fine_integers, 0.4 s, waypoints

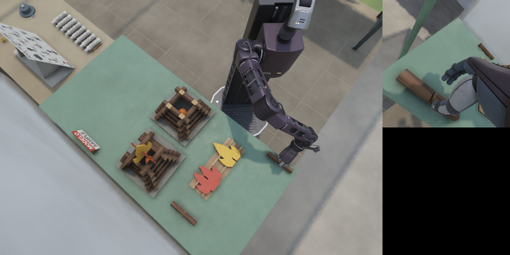R 543 55 65, 0 -1 -100, 76 -65 1, 41, tips 13 13 104, 20 66 106, 5 66 105, -9 34 55, -19 34 49. Base. Camera 742 -425 1225, -31 1 -95, 1 100 0
54337,5510,6450,28494,13063,27,4057,1275,1273,10441,1954,6581,10564,548,6600,10487,-860,3415,5507,-1858,3358,4920,0,0,0

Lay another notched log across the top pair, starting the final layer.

54111,5494,6476,28496,13078,45,4043,1288,1219,10437,1956,6578,10566,549,6587,10483,-874,3419,5476,-1838,3367,4900,-2,13,2
